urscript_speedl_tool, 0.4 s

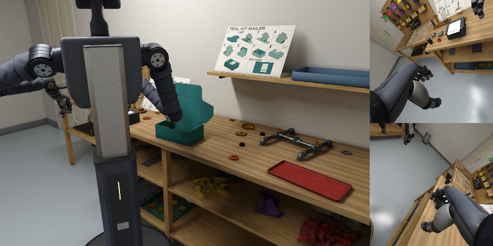R -369 429 1507, 0 100 0, -81 0 59, 66, tips 15 6 124, 21 88 125, 4 87 125, -13 88 121, -27 88 109. L -669 429 1411, 1 100 -1, -2 0 -100, 61, tips 15 -9 125, 21 -85 125, 4 -85 125, -13 -86 122, -27 -88 109. Base. Camera 1381, 0 33 94, 100 1 0

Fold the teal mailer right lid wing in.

speedl(in_tool([0.000, 0.000, 0.000, 0.00, 0.00, 0.00]), a=5) # right
rq_move(77) # right
set_thumb([0.000, 0.000, 0.000]) # right
set_index([0.000, 0.000, 0.000]) # right
set_middle([0.000, 0.000, 0.000]) # right
set_ring([0.000, 0.000, 0.000]) # right
set_little([0.000, 0.000, 0.000]) # right
speedl(in_tool([0.001, -0.002, 0.001, 0.00, 0.00, 0.00]), a=5) # left
rq_move(92) # left
set_thumb([0.000, 0.000, 0.000]) # left
set_index([0.000, 0.000, 0.000]) # left
set_middle([0.000, 0.000, 0.000]) # left
set_ring([0.000, 0.000, 0.000]) # left
set_little([0.000, 0.000, 0.000]) # left
set_base([-0.005, 0.000, -0.224])
